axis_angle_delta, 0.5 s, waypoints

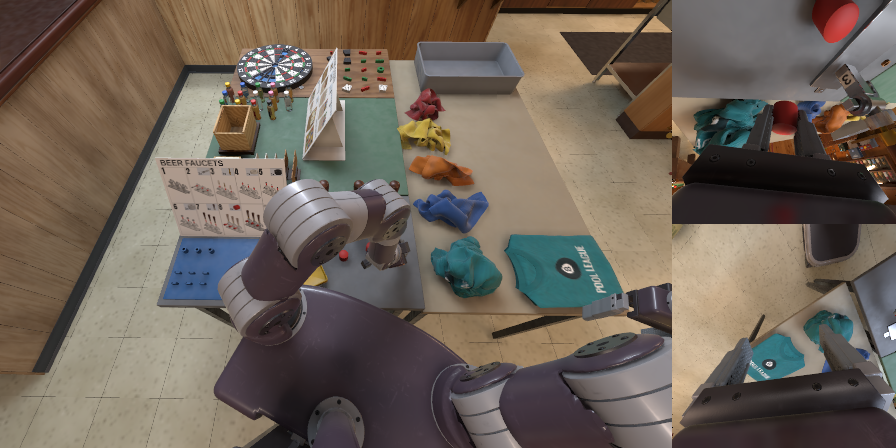R 323 -434 360, 0 0 -100, 0 100 0, 94. L 450 -8 78, 60 -22 -77, 70 62 37, 32. Base. Head 25 60. Camera 2 26 922, 45 21 -87, 42 -91 0

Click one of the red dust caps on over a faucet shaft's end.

right position: 0.0 0.0 0.0; rotation: -0.64 -0.77 0.04 0.1
left position: 0.5 2.6 0.8; rotation: 0.77 -0.36 -0.52 54.5; gripper: 2.7
base: 0.0 0.0 0.0
